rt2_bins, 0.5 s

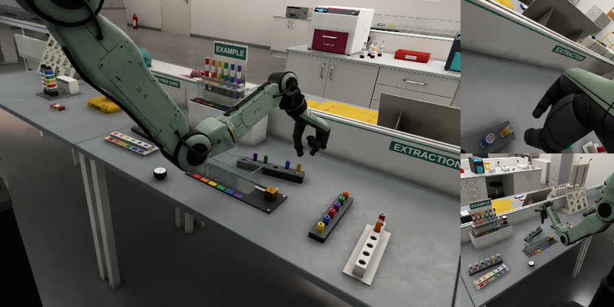R 750 -64 123, 0 0 -100, 87 -48 1, 11, tips 20 35 149, 21 77 150, 8 52 89, -13 48 80. Base. Camera -93 -591 587, 61 65 -45, 75 -66 5

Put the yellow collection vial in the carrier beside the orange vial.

0 132 144 106 127 129 131 231 128 128 128 128 128 128 128 128 128 128 128 128 128 128 128
